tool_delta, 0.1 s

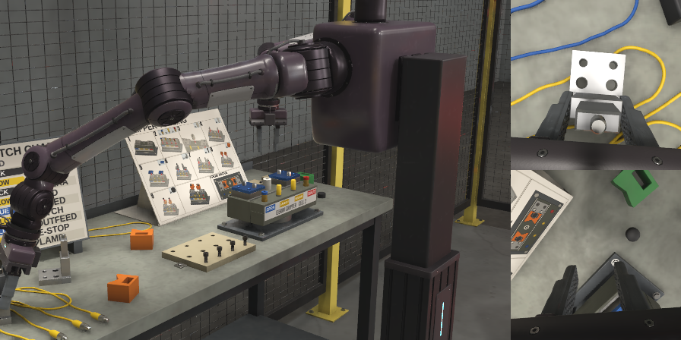R 45 496 2163, 0 100 0, 99 0 13, 38. L -501 624 1333, -30 94 -16, -45 0 89, 48. Base. Camera 657, 0 25 97, 100 -1 0

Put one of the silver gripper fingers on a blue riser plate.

R500500500 L500500500500500500490 B500500500
